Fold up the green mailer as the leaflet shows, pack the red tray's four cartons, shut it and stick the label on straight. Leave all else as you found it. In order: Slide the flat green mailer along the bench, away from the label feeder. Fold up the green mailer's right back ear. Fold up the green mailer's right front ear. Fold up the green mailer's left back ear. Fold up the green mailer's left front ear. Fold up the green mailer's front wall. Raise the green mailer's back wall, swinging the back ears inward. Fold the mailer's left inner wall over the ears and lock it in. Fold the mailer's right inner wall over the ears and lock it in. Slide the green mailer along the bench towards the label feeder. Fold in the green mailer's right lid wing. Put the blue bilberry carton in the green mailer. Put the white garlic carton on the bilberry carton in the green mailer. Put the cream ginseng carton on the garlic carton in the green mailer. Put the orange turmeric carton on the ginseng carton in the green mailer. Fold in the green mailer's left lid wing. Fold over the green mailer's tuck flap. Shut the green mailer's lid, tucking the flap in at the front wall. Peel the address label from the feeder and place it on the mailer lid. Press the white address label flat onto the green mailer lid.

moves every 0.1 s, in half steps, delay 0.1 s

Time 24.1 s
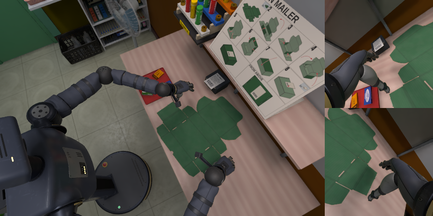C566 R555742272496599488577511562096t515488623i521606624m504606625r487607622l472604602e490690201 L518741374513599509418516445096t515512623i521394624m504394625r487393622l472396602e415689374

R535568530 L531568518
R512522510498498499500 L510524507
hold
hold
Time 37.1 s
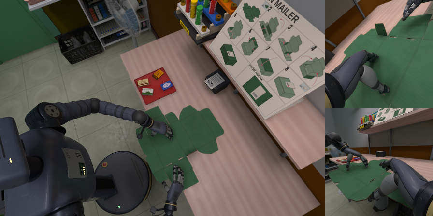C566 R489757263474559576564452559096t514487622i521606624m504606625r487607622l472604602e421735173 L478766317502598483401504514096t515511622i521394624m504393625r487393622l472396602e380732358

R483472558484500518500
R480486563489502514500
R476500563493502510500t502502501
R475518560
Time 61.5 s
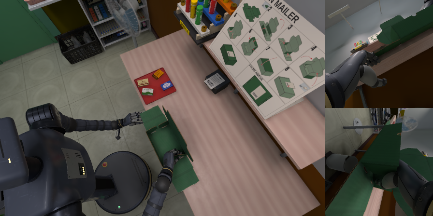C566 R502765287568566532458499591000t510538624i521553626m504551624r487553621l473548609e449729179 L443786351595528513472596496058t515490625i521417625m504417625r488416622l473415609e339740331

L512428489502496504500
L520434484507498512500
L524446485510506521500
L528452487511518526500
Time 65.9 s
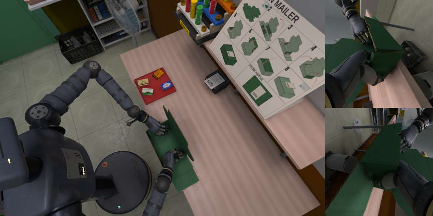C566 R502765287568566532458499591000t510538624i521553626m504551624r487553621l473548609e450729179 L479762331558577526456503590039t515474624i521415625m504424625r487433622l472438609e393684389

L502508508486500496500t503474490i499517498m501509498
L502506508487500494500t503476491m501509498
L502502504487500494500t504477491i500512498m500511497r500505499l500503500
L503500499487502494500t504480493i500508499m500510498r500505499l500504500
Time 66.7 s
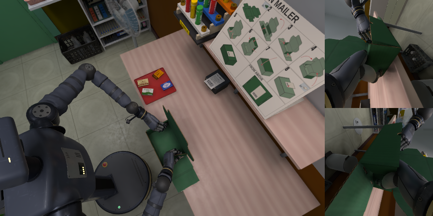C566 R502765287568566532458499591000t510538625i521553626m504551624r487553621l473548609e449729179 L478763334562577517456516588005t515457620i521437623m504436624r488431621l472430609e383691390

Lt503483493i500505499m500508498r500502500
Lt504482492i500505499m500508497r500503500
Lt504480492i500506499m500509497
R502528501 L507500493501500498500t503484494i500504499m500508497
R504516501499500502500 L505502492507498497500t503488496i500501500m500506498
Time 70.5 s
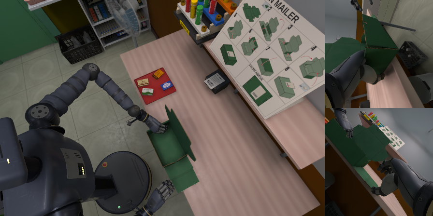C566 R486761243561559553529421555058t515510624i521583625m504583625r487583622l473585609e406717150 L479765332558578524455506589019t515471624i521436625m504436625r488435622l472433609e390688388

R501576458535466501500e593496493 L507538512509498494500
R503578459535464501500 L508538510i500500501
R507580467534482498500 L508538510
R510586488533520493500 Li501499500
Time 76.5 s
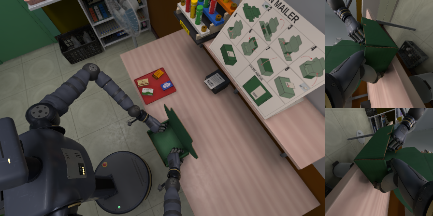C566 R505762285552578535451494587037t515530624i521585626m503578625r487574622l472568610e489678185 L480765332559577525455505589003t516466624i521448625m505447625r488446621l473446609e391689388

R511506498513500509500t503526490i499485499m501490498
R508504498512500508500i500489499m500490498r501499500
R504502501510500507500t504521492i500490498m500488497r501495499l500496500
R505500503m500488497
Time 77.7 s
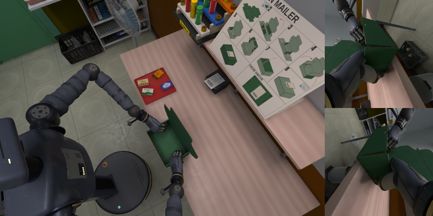C566 R507763283548577542452483586013t515541621i521570624m504569625r488570621l472572609e484686178 L480765332559577525455506589003t516466624i521448625m505447625r488446621l473446609e390689388

R508502498i500494499
R507502500t504519492
R506502502501502503500m500488496r500496499l500498500
Ri500494499
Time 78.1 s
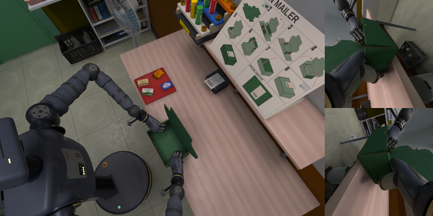C566 R507763282548576543451482586011t515543621i521569624m504569625r488570621l472571609e484687177 L480765332559577525455506589003t516466624i521448625m505447625r488446621l473446609e390689388

Rt503519492m500487496
hold
hold
Rt503520491i500495499m501487496l500497500
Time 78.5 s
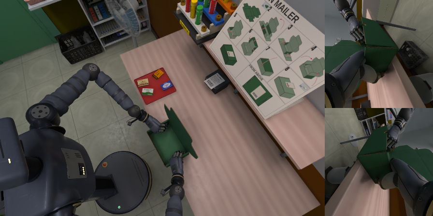C566 R507763282548577543452482586008t515544622i521567624m504567625r487569621l472571609e484687177 L480765332559577525455506589003t516466624i521448625m505447625r488446621l473446609e390689388

hold
R504502505r501496499
Rt503520491i500496499m500488495
R503502507
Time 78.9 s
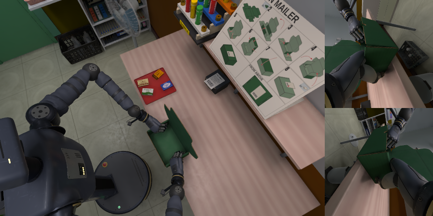C566 R507763282548577543452482586005t515545622i521564624m504565625r488568621l472571609e484687177 L480765332559577525455506589003t516466624i521448625m505447625r488446621l473446609e390689388

hold
Rt503521490m500488495l500496500
R504502505
R507502500503500502500
R509502497505500503500l501496499
hold
Rt503520491r500496499
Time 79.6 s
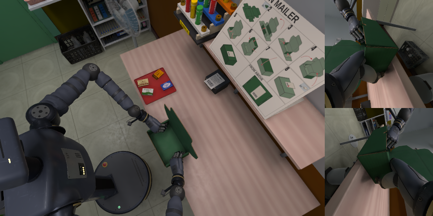C566 R507763282546577544451480585005t515545622i521564624m503565625r488568621l473571609e483688176 L480765332559577524455506589003t516466624i521448625m505447625r488446621l473446609e391689388

Rl500496500
hold
R507502504499504497500t503516493i500499500m501490496l500497500
R500504512495504490500t502511495i500502500m501491496r500497499
R495504518491504485500t502508497i500503501m501492497
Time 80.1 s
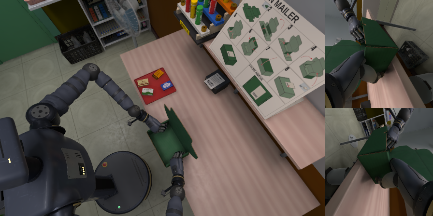C566 R507763282549576543452483586005t515545622i521565624m504565625r488568621l473571609e484686177 L480765332559577525455505589003t516466624i521448625m505447625r488446621l473446609e391689388

R497508519487502487500t501506498i500504501m500491497r500498500
R502514518487500491500i499500500m500493498r500500501
R508522517489500495500t501507497i500499499m500495498
R510532514t502508497m500497498
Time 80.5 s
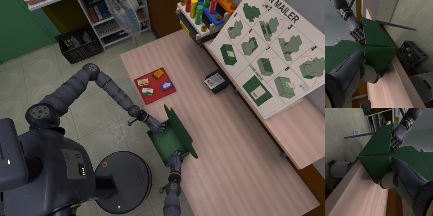C566 R507763283556575536452495588009t514541624i521567625m504562625r488567621l473568609e488681183 L480765332559577525455505589003t516466624i521448624m505448625r488446621l473446609e391689388

R508542510497500501500r500499500
R506546509t503510497i500501500m500499500 L505538508
R508546510
Rt505510497
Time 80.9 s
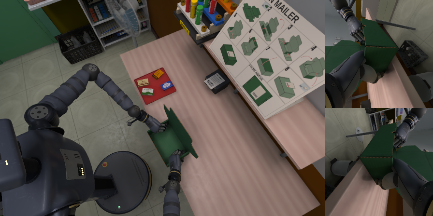C566 R507765284556575534453495588009t511541623i521567624m504562624r488566621l473568609e488682184 L479765333558577526455505589003t516466624i522448625m505448625r488446621l473446609e391689388

hold
hold
R508526510498496496500t506512497r500499500 L505524508506494494500t503471488i498512495
R508516510498494496500t506514495i500498500m501498499l500499500 L505514508506490494500t502474490i498510496m500507497
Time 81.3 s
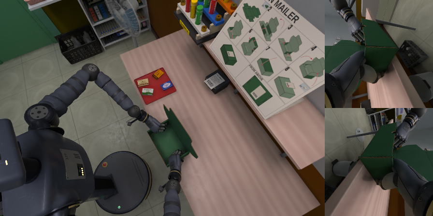C566 R507765284555576533453496588009t510541623i521567624m504562624r488566621l473568609e489680185 L479765333558577526454505589003t516466624i522448625m505447625r488446621l473446609e391689388

R508514513501494496500t506514495m501497499 L505510508506492494500t502477491r500502499l500501500e488520497
Rr500499500 Lt501479492i500509496m500507497
R498514506 Lt501480493
R497512505 L507508504t501481493i500508496
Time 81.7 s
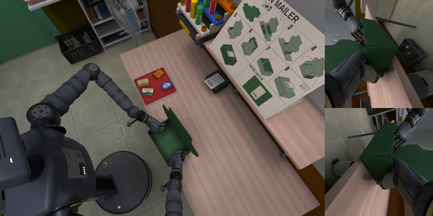C566 R509765285556576534451497587007t511542622i521565624m504563625r488565621l473568609e489680185 L479765333557577529451504587004t516466624i520447625m504447626r488446621l473445609e390689388

R497502505r500499500 L507498504r500501499
R493492507 L505488508503500495500t501482494i500508497m501506497
R472490518501506498500 L493484522503506495500i500508497
R449492524501512498500t504512496m500495498r500498500e507498519 L479486532502512497500
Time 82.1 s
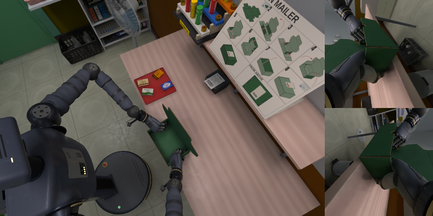C566 R508763286556575534451497587007t512543622i521565624m505564625r488565621l473568609e490679186 L479764335558576529451503587004t516467624i521447625m504447626r488446621l473446609e388687390

R456496517500510500500 L480492523i499506497r500500501
R480498509i500499500m500494498 L490496508499504497500
Rr500498499 L499500497i499506498r500501500
Lr500502499
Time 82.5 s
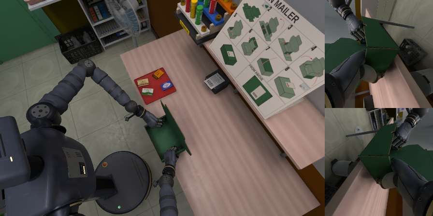C566 R501762288558575530456497590006t512543623i521565624m505564625r488564622l473568609e491678188 L476762339560575527456503590004t516467625i521447624m505447626r488445622l473446609e385684391

Rt503512496m500493498
L502498497e492518497
Rt503513495 Le482530495
Ri500499500r500499500 Le477534495
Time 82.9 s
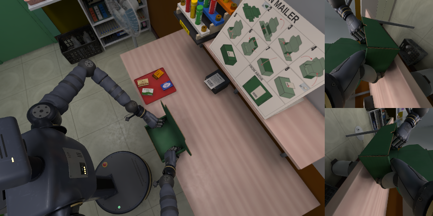C566 R502762288558575531456497590006t512543623i521565624m505563626r488564621l473568609e491678188 L476762339560575527456503590005t516467625i520448625m505447625r488446621l473446609e383687391

Rt502514495m500493497 Le476536494
Le475540491
Le476540489
Rr500498499 Le475542486
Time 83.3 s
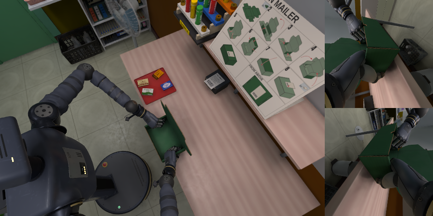C566 R502762288558575531456497590006t512543623i521564624m505563626r488565622l473568609e491678188 L477762339560575527456503590004t516467625i520448625m505447625r488446621l473446609e378694390

Rm500492497 Le474544485
Le473544483
Le474548478
Rr500499500 Le472552473
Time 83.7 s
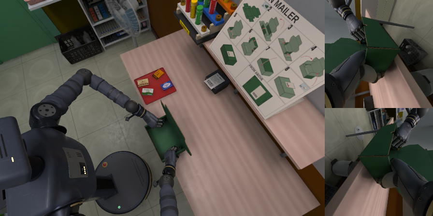C566 R502762288558575531456497590006t512543623i521564624m504563626r488564621l473568609e491678188 L476762339560575527456503590004t516467625i520448625m505447625r488446621l473446609e372703386

L501500496i500505498m500504498r500501500e472554470
Le472556465
Rt502514495r500498500 Le474558459
Le474562452
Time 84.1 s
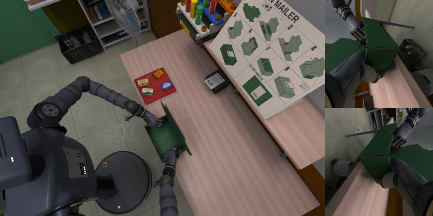C566 R502762288558575531456497590006t512543623i521564624m504563626r488565622l473568609e491678188 L476763339560575527457503590005t516467625i521447625m505447625r487446621l473446609e367714379

Le477564444
Rt502514494r500497499 Le480562439
Le487542454
hold
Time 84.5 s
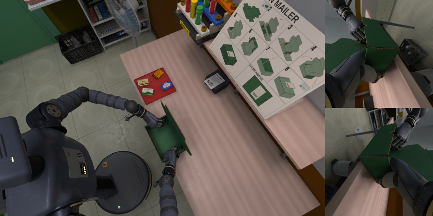C566 R502762288558575530456497590006t511543623i521564624m504563626r488564622l473568609e491678188 L476763339560575526457503590005t516467625i521447625m505447625r487446621l473446609e363725369

hold
Rt501514494
hold
hold
Re492522487
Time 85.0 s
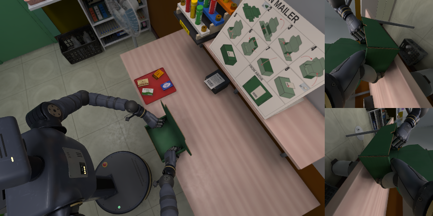C566 R502762288558575530456497590006t511543623i521564624m504563626r488564622l473568609e491678188 L477763339560575527457503590005t516467625i521447625m505447625r487446621l473446609e363726368

Rr500498500e484538477
Re482538476
Re483534479
Rr501497499e481536481
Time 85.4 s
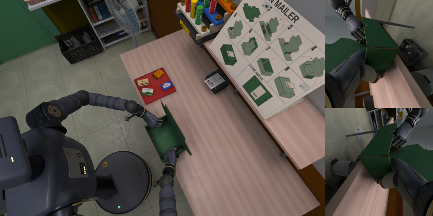C566 R502762288558575530456497590006t511543623i521564624m504563626r487564622l473568609e487685184 L477762339560575527457503590005t516467625i521447625m505447625r487446621l473446609e363726368

Re480536482
Re479538484
Rr500498499e478540483
Rm500492496e475542484 Lt502480493r501502499l499501500
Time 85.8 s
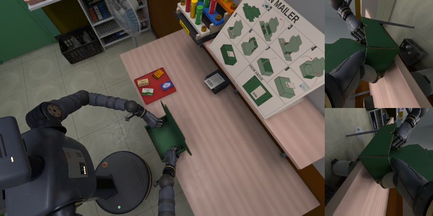C566 R502762288558576530456497590006t511543623i521564624m504563626r488564622l473568609e483693180 L477763339560575527457503590005t516467625i521447625m505447625r487446621l473446609e363726368

Re474542485
R498500503e472544489
Rr500499500e467548488
R496500502503500499500e463552490
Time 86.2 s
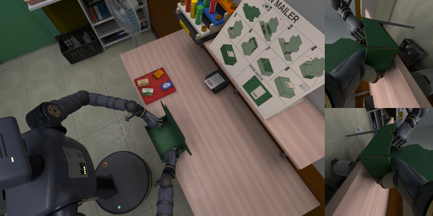C566 R502762288558576530456498590006t511543623i521564624m504563625r488564622l473568609e479699178 L477762339560575527457503590005t516467625i521447625m505447625r488446621l472446609e363726368

Re459554493
Rr500498499e456556498
Re453558503
R498500503e448562507
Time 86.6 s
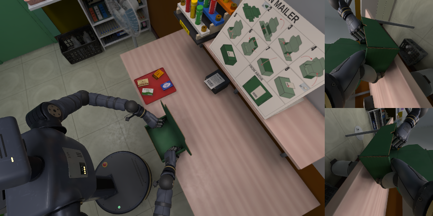C566 R502762288558575531456497590006t511543623i521564624m504563625r488564621l473568609e469712176 L477763339560575527457503590005t516467625i521447625m505447625r488446621l472446609e363726368

Re442564512 Lt502481493r500501500l501502500
Rr500499500e438566519
Re437564523
R497502501e456544519
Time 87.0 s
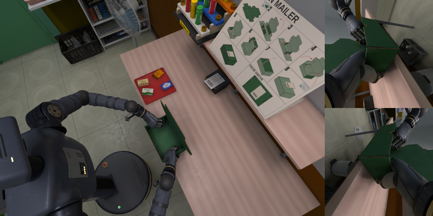C566 R502762288558575531456497590006t511543623i521564624m504563625r488564622l473568609e457725180 L476763339560575527457503590005t516467624i521447625m505447625r488446622l473447610e363726368

Re479518510
Rr500498499 Lm499503499l500502499
Rt501514495
hold
B503500498
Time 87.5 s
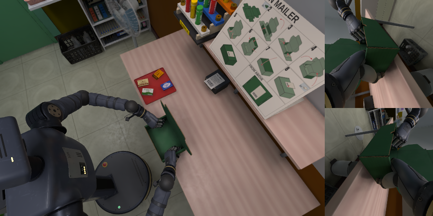C566 R502762288558575531456497590006t510543623i521564624m504563625r487564621l473568609e454728181 L477763339560575527457503590005t516467624i521447625m503447626r488446622l473447609e363726368

L499498497498498499500 B513500491
Rr501499500 B529499480
R503504502 L508502498 B543499470
B551498466
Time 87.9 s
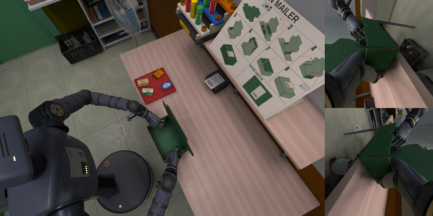C566 R509761286560575529460497592006t510543623i521564624m504563625r488565622l473568609e460728181 L486762338562575525460503592005t516467624i521447625m503447626r488446622l473447609e378726373

R506506501 L511502497 B552499466
B545499471
B531499479
B514500489
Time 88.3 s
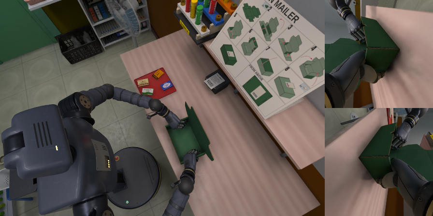C566 R532763282562575523469497595006t510543623i521564624m504563625r488565622l473568609e470727181 L514763336563575519468503595005t516467624i521447625m503447626r488446622l472447609e406726379

R488496501 L491492496
hold
hold
R501502503
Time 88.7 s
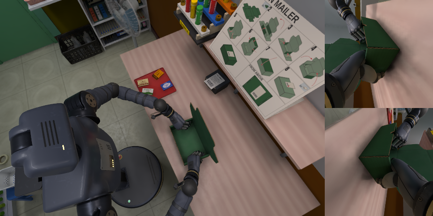C566 R533762281562575522470497595006t510543623i521564624m504563625r488565622l473568609e471728181 L515762335564575518469503595005t516467624i521447625m503447626r488446622l473447609e407726380

hold
hold
hold
R495512502t501511496m500493498 L497510497
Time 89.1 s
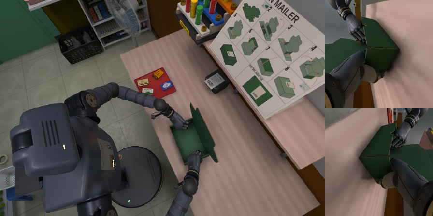C566 R533762281562575522470497595006t510543623i521564624m504563625r488565622l473568609e471728181 L515763335563575518469503595005t516467624i521447625m503447626r488446622l473447609e407726380

R497524501t500504499m500497499r500499500 L501524498
R499522502t500499500i500501500m500501500r500501500l500501500 L502524496
Rt500498500i500502500m500502500r500502500l500502500 L502518496
Rt500497499i500504500m500503499r500504500l500504500 L502522496
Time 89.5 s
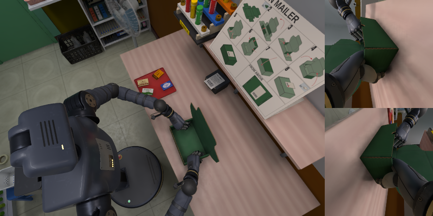C566 R533764281562575523470496595008t510541624i521564624m504564626r488565622l473568609e470728182 L515765335563576518469503595005t516467624i521448625m503447626r488446622l472447609e407726379

R498502499t500497500i500505501m500504500r500505500l500505500 L500524496
R496480500500498504500t503481500i500513501m500511500r500510500l500510500 L500530496507498494500t501482494i500506497m501505497r500502499
R495454502500496509500t504470500i500520501m500514500r500515500l500517500 L500536496510496493500
R494434504499502517500t504469500i500523501m500520500r500521500l499521498 L499536497
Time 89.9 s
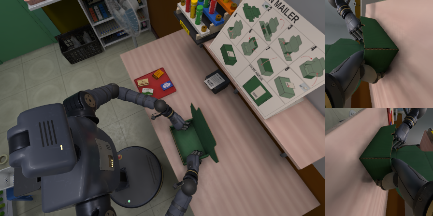C566 R532761281559577523469495595029t511530624i521575625m504572626r488574622l473577609e472726181 L515765335563575520468502595004t516468624i521448624m504448625r488447621l472447609e407727378

R492426503497508525500t502479500i500519500m500517500r499517500 L498536499507498494500
R492420503494518537500i500508500m500509500r499508499l500505498
R495420496489526548500i500500499r500501499l500499500
R507444457490534555500i500495500l500498501
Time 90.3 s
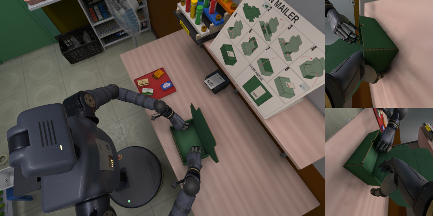C566 R528745281543589516479493597074t514504624i521595626m504590626r487592622l472594607e481723185 L515765335563575520468502595004t516468624i521448624m504448625r488447621l472447609e407727378

R521470411495542559500t501500500r500499500l500497501
R530486388496546562500l500498501e498474457 L499536497
R533488394499546564500i500499500l500501500
R545490426506548562500l500501500
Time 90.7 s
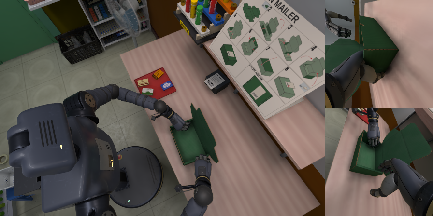C566 R530738262504600505513495599073t515503624i521591626m504590626r488591621l472591608e482717178 L516765335563575520468501595004t516468624i521448624m504448625r488447621l472447609e407727378

R559492459515552558500
R568492487523554555500
R571492504528556553500
R573494514530556549500
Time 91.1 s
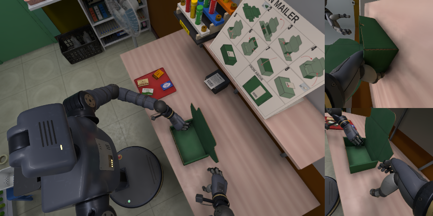C566 R540736256467591524551496586072t515503624i521590626m504590626r487591621l472592608e484717181 L516765335563575520468502595004t516468624i521448624m504448625r488447621l472447609e407727378

R567496513527552546500
R542498509517534530500
R518502504
hold
